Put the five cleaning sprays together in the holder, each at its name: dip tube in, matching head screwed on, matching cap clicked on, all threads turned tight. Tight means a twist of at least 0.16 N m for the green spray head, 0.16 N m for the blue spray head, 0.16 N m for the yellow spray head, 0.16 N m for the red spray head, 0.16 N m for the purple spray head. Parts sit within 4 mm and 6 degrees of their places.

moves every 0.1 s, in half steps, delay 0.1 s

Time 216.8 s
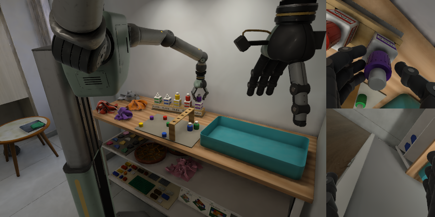C524 R561543345499600501498499600126t500425645i523574647m500574647r477574647e488456327 L564636588498600499600502501042t500530645i523471646m500471647r477471647e505526562

L495494497501440497500
L494496500499416498500
L496498499500400500500
L496498499501394502500
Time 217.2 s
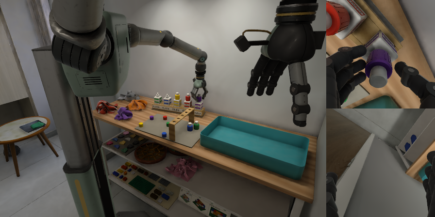C524 R561543345499600501498499600126t500425645i523574647m500574647r477574647e488456327 L564636589500600498588501547042t500530645i523471646m500471647r477471647e502528564

L497498497501394502500
L495498497500392500500
L495498497502392499500
L495496497503392501500
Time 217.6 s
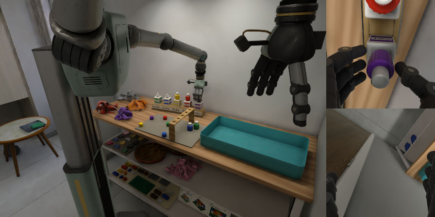C524 R561543345499600501498499600126t500425645i523574647m500574647r477574647e488456327 L564636588500600498528502596042t500530645i523471646m500471647r477471647e501532564

L495496497501392502500
L497498497500392500500
L497498497500392500500
L495498497500394500500
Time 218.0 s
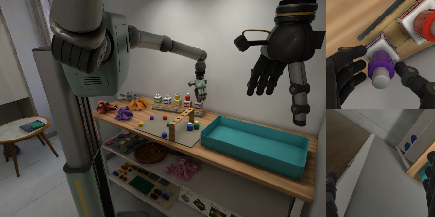C524 R561543345499600501498499600126t500425645i523574647m500574647r477574647e488456327 L564636588500600498450501587042t500530645i523471647m500471647r477471647e501535563

L495498497500392500500
L497498499503392501500
L497498497503392501500
L496498495500394500500
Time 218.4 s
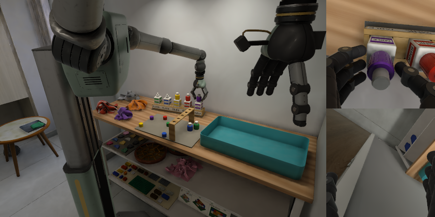C524 R561543345499600501498499600126t500425645i523574647m500574647r477574647e488456327 L564636588500600499403500524042t500530645i523471647m500471647r477471647e501538562

L495496497500392500500
L495498497501392502500
L497498497503392501500
L497498497502392499500
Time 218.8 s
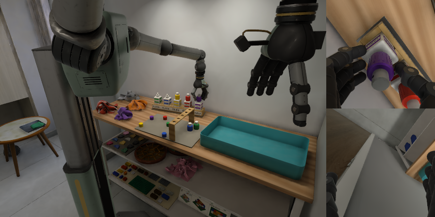C524 R561543345499600501498499600126t500425645i523574647m500574647r477574647e488456327 L564636588500600498411499455042t500530645i523471647m500471647r477471647e501540562

L497496497502396499500t500498500i500502500m500502500r500502500
L497496497500408500500t500495500i500505500m500505500r500505500
L498498494500428500500m500505500
L496498495500460500500t500495500i500505500m500505500r500505500
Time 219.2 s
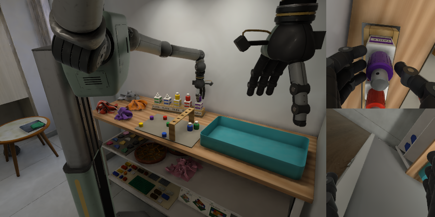C524 R561543345499600501498499600126t500425645i523574647m500574647r477574647e488456327 L564636588500600498472498404037t500528645i523474646m500473647r477474646e500542561

L496496495500490500500t500498500i500501500m500502500r500501500
L495496497500526500500t500494498i500502499m500503499r500502499e504488499
L495496497500558500500t500490497i500504499m500506498r500504499
L493496498500584500500t500493498i500502500m500504499r500502500
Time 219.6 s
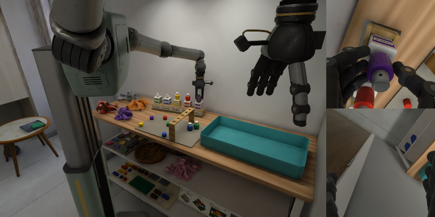C524 R561543345499600501498499600126t500425645i523574647m500574647r477574647e488456327 L564636588500600498470498405033t500525645i523477646m500475647r477477646e500541562

L497498497499600498500i500502500m500506499r500502500
L496498499499606498500t500495499i500502500m500508498r500502500
L496496499499608498500m500509498
L496496501497610499500t500493498i500503499m500510497r500503499
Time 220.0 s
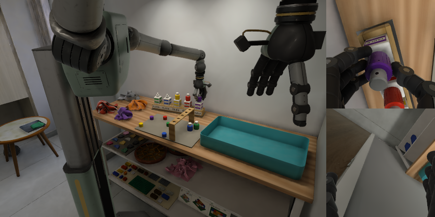C524 R561543345499600501498499600126t500425645i523574647m500574647r477574647e488456327 L563636588500600499413499450031t500522644i523480646m500474647r477479646e499539563

L496498501498610501500t500492497i500503499m500511497r500503499
L497498499500608500500t500490497i500503499r500503499
L497496499499610498500t500489496i500503499m500512497r500503499
L498496501499608498500t500487496i500503499m500513497r500503499
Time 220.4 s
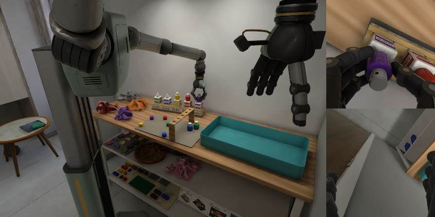C524 R561543345499600501498499600126t500425645i523574647m500574647r477574647e488456327 L563636588499600498402500519030t500522644i523482645m500474647r477482645e500538563

L498496501499608498500t500488496
L499498498500608500500i500502500m500515496r500502500
L499498498500610500500t500491497m500513496
L499498498500610500500t500493498i500500501m500512497r500500501
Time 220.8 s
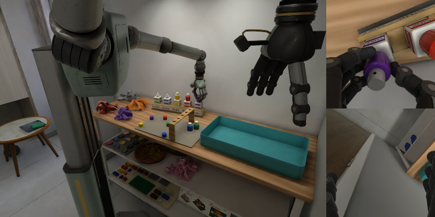C524 R561543345499600501498499600126t500425645i523574647m500574647r477574647e488456327 L564636589500600499455501589030t500520644i523485644m500473647r477485644e501535563

L499496498499610498500t500495499i500498501r500499501e510484497
L499496496499608498500t500496500m500511498r500498501
L499498498500608500500t500497500i500497501m500510498r500497501
L499498498500610500500t500498500i500497501m500508498r500497501
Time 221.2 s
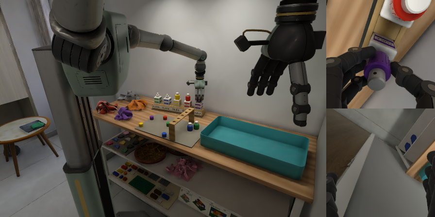C524 R561543345499600501498499600126t500425645i523574647m500574647r477574647e488456327 L564636589500600499534501594030t500522645i523484645m500473647r477484645e502532563

L501496496499610498500t500498500i500497501r500497501
L499498496499610498500t500499499i500497500m500507498r500497500
L499498496500606500500i500498500m500506498
L499498496500592500500t500499499i500498500m500506499r500498500
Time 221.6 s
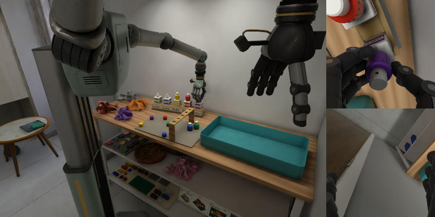C524 R561543345499600501498499600126t500425645i523574647m500574647r477574647e488456327 L564636589500600499591500540031t500523645i523481646m500474647r477481646e503529563

L499498496500574500500t500499500m500504499
L497496497500542500500t500499500i500501500m500501500r500501500
L497496497500514500500t500500501i500501500m500499500r500501500
Lt500501500i500499500r500499500
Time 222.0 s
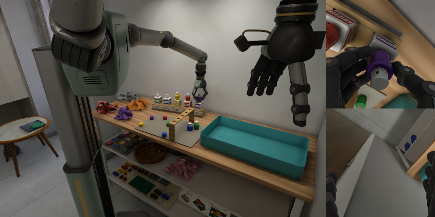C524 R561543345499600501498499600126t500425645i523574647m500574647r477574647e488456327 L565636588500600499600500498032t500524645i523480646m500474647r477480646e504527563

Lm500499500
Lt500501500i500498500m500499500r500498500
Lt500503500i500497500m500497500r500497500
Lt500506500i500493500m500494500r500493500
Li500493500m500495499r500493500
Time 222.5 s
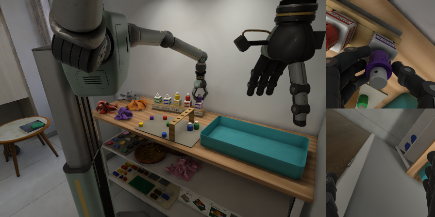C524 R561543345499600501498499600126t500425645i523574647m500574647r477574647e488456327 L565636588500600499600500497037t500526645i523478646m500471647r477478646e504527563

Lm500497499
Lm500500499
Lm500502500
Lm500503500
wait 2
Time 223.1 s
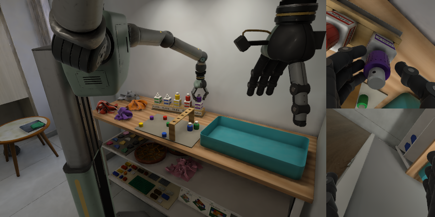C524 R561543345499600501498499600126t500425645i523574647m500574647r477574647e488456327 L565636588500600499600500497043t500531645i523471646m500470646r477471646e504527563

L496498499500472500500
L494498500500440500500
L493498498500416500500e502508499
L495498497500400500500
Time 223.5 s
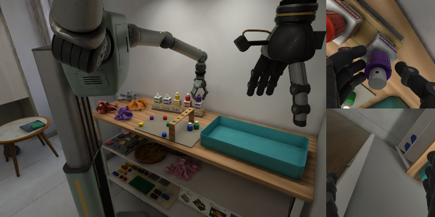C524 R561543345499600501498499600126t500425645i523574647m500574647r477574647e488456327 L564636588500600498596501526043t500531645i523471646m500470646r477471646e503528563

L496496499502394499500
L496498499501392502500
L497498497501392502500
L497498497500394500500
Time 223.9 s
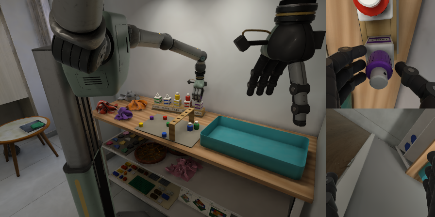C524 R561543345499600501498499600126t500425645i523574647m500574647r477574647e488456327 L564636589500600498549502587043t500531645i523471646m500470646r477471646e502531563

L495498497502394499500
L495498497503394501500
L495496497500392500500
L497498497500392500500
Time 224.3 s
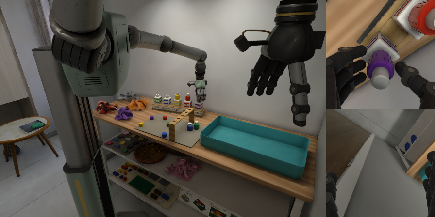C524 R561543345499600501498499600126t500425645i523574647m500574647r477574647e488456327 L564636588500600499472501596043t500531645i523471646m500470646r477471646e501534563

L496498499500392500500
L496498495500392500500
L495496497501392502500
L497496497501392502500
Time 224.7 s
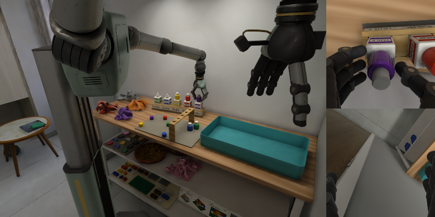C524 R561543345499600501498499600126t500425645i523574647m500574647r477574647e488456327 L564636589500600498407500536043t500531645i523471646m500470646r477471646e501538562

L497498497502392499500
L497498497502392499500
L495498497500394500500
L497498497501392502500
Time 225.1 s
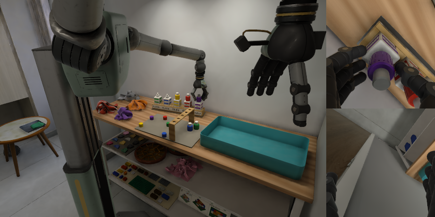C524 R561543345499600501498499600126t500425645i523574647m500574647r477574647e488456327 L564636588500600499405500468043t500531645i523471646m500470646r477471646e500540562

L497498497501390502500
L496498495502396499500t500497499i500501500m500501500r500501500e505504496
L495496497502408499500t500494499i500504500m500505500r500504500
L497496497502428499500
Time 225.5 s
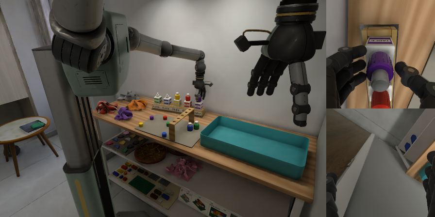C524 R561543345499600501498499600126t500425645i523574647m500574647r477574647e488456327 L564636588500600499463499407040t500529645i523472646m500471646r477472646e500541561

L496498495500460500500t500495500i500504500m500505500r500504500
L496498495500492500500t500496500i500504500m500505500r500504500
L496496495500526500500t500501500i500504500m500499500r500504500
L495496497500556500500t500496499i500501500m500503499r500501500
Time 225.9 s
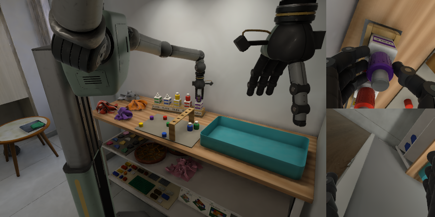C524 R561543345499600501498499600126t500425645i523574647m500574647r477574647e488456327 L564636588500600499472499404034t500525645i523477646m500474647r477477646e500542561

L496498499499582498500t500490497i500503499m500506498r500503499
L496498499499600498500t500484495i500505499m500509498r500505499
L496496499499608498500m500509498
L496496499498608501500t500487496i500505499m500512498r500505499
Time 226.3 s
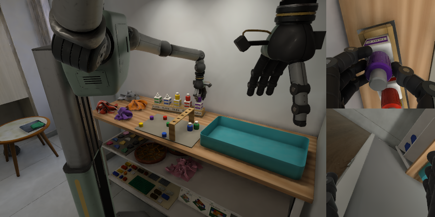C524 R561543345499600501498499600126t500425645i523574647m500574647r477574647e488456327 L563636588500600499423499436030t500521644i523480645m500473647r477480645e500541562

L496498499498608501500i500504499m500515496r500504499
L497498499499608498500m500517496
L497498499499606498500t500491497m500514497
L496498499500608500500t500497500i500498501m500511498r500498501e512484498
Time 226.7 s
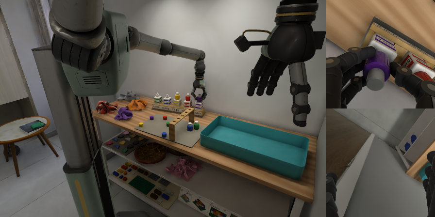C524 R561543345499600501498499600126t500425645i523574647m500574647r477574647e488456327 L563636589500600498402501520030t500519643i523484645m500472647r477485645e500538563

L498498501500610500500
L498498501500610500500t500498500i500497501m500510498r500497501
L500498500499608498500
L499498498500606500500t500497499i500498500m500508498r500498500
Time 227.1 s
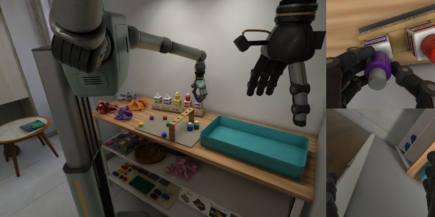C524 R561543345499600501498499600126t500425645i523574647m500574647r477574647e488456327 L564637589500600499439501579031t500522645i523482645m500473647r477482645e501536563

L499498498500608500500t500499500i500497501m500507499r500497501
L501498496498610501500
L499498498497608499500m500507499
L499498498499608498500
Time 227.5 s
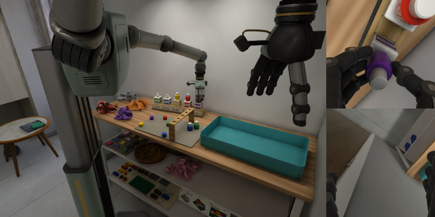C524 R561543345499600501498499600126t500425645i523574647m500574647r477574647e488456327 L564637589500600498525502597031t500523645i523480646m500474647r477480646e503533562

L499498498499608498500
L499498496500608500500
L499498496500608500500
L499498496499604498500
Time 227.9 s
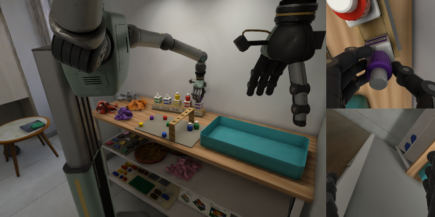C524 R561543345499600501498499600126t500425645i523574647m500574647r477574647e488456327 L564637589499600499587501549031t500523645i523479646m500474647r477480646e503530562

L499498496499594498500
L499498496499572498500m500504499
L499496496500540500500t500499500m500502500
L497496499500514500500t500501500m500499500
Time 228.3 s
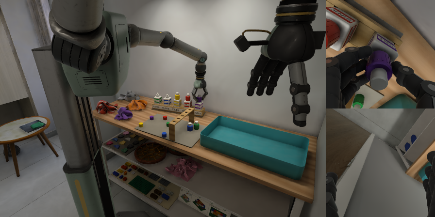C524 R561543345499600501498499600126t500425645i523574647m500574647r477574647e488456327 L565637588500600498600500498032t500523645i523479646m500474648r477480646e504528563

Li500499500r500499500
Lt500501500i500498500m500499500r500498500
Lt500502500
Lt500504500i500496500m500497500r500496500
Lt500507499i500493500m500494499r500493500
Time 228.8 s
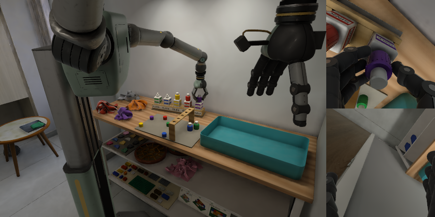C524 R561543345499600501498499600126t500425645i523574647m500574647r477574647e488456327 L565637588500600498600500497036t500525646i523477646m500472648r477477646e504528563

Lm500496499
hold
Lt500502500m500501500
Lm500502500r500499500
Lm500503500
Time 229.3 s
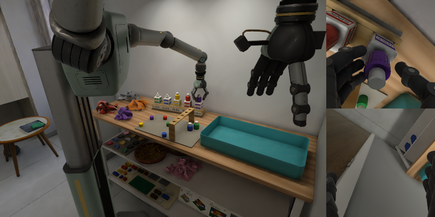C524 R561543345499600501498499600126t500425645i523574647m500574647r477574647e488456327 L565637588500600498600500497044t500531645i523471646m500470647r477471646e504528563

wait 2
L495498497500474500500e505500496
L493498498500442500500
L496498499502418499500
L496498499503404501500
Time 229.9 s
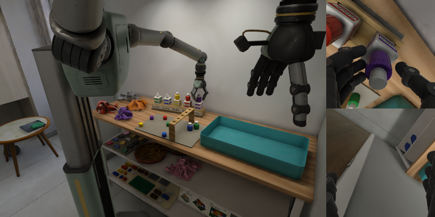C524 R561543345499600501498499600126t500425645i523574647m500574647r477574647e488456327 L564637588500600498597500526043t500531645i523471646m500471647r477471646e503528563

L495498497501396502500
L497498497500394500500
L497498499500396500500
L496498499500394500500
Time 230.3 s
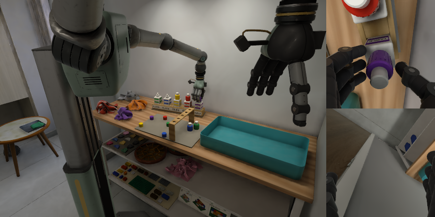C524 R561543345499600501498499600126t500425645i523574647m500574647r477574647e488456327 L564637589500600499552501586043t500531645i523471646m500471647r477471646e502532563

L495498497500394500500
L495498497501394502500
L495496497501394502500
L497498497502396499500
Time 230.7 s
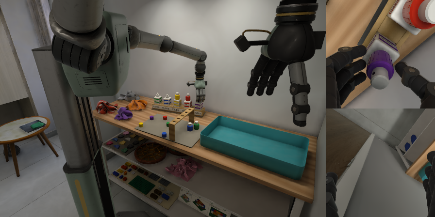C524 R561543345499600501498499600126t500425645i523574647m500574647r477574647e488456327 L564637589500600498485502599043t500531645i523471646m500471647r477471646e502535562

L495498497502396499500
L495496497500394500500
L495496497501394502500
L497498497501396502500
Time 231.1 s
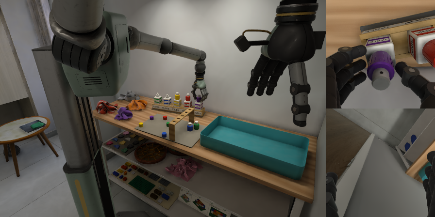C524 R561543345499600501498499600126t500425645i523574647m500574647r477574647e488456327 L564637589500600498414501550043t500531645i523471646m500471647r477471646e501538562

L499498496500396500500
L496498495502394499500
L494498495503394501500
L495498497500394500500e510504493
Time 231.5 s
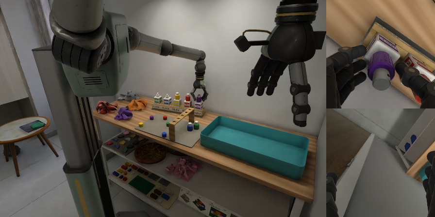C524 R561543345499600501498499600126t500425645i523574647m500574647r477574647e488456327 L564637588500600499403500475043t500531645i523471646m500471647r477471646e501541561

L497496497500396500500
L497496499502398499500t500498500i500501500m500502500r500501500
L497498497503410501500t500495500i500505500m500506500r500505500
L495498497501428502500
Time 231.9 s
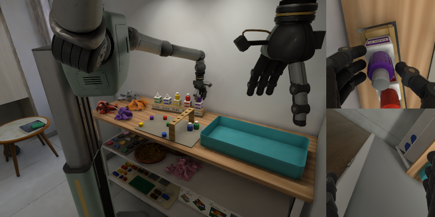C524 R561543345499600501498499600126t500425645i523574647m500574647r477574647e488456327 L564637589500600499447499415042t500531645i523471646m500471647r477471646e501542561

L498496494500460500500t500495500i500505500m500506500r500505500
L496496493499490498500t500495500i500505500m500504500r500505500
L494498495499526498500t500497499i500501500m500502499r500501500
L493498498500556500500t500492498i500503499m500506498r500503499
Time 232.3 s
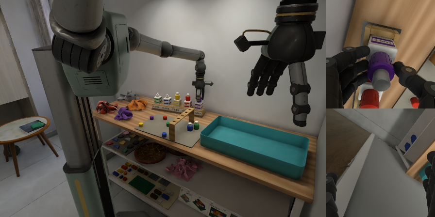C524 R561543345499600501498499600126t500425645i523574647m500574647r477574647e488456327 L564637588500600498467498406033t500526645i523477646m500475647r477477646e500542561

L495498497500582500500t500487495i500505498m500509497r500505498
L497498497499598498500t500486495i500506498m500510497r500506498
L497496499499604498500t500486496i500506499m500513497r500506499
L496496499500604500500t500488496m500515496
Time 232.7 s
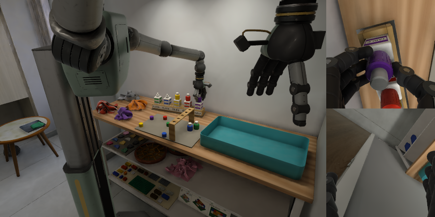C524 R561543345499600501498499600126t500425645i523574647m500574647r477574647e488456327 L563637588500600499418499443030t500521643i523482645m500474647r477482645e500541562

L496496501500604500500t500489497i500503500m500516496r500503500
L496496501497606499500i500503500m500518496
L496496501497606499500t500491498i500502500m500514497
L496498501500606500500t500493498i500501500m500513497r500499500e513484496
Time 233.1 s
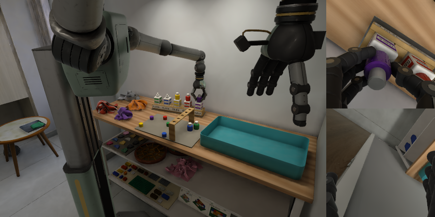C524 R561543345499600501498499600126t500425645i523574647m500574647r477574647e488456327 L563637589500600498402500518030t500521644i523485645m500474647r477485645e500539562

L497496499500606500500t500495499i500498500m500511497r500497501
L499496498500608500500t500497499i500497501m500510498r500496501
L499498498499604498500t500498500i500496501m500509498r500496501
L499498498499604498500t500499500r500497501
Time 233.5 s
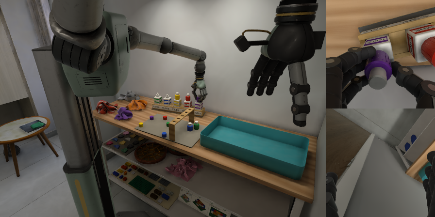C524 R561543345499600501498499600126t500425645i523574647m500574647r477574647e488456327 L564637589500600499443501582031t500522644i523483645m500474648r477483645e501535563

L497496499500606500500t500499500
L499498498500608500500i500498500m500507498
L501498497499608498500r500499500
L499498498500604500500i500499500m500507498
